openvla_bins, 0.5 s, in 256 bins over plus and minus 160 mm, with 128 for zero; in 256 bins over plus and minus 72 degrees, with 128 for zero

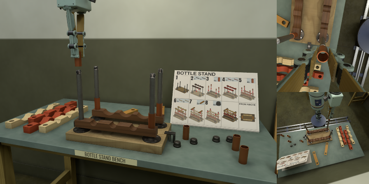R -248 -164 860, -1 97 22, -29 21 -93, 27. Base. Camera 412, 0 -97 -23

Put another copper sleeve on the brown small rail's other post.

128 144 131 127 128 128 25 128 128 128
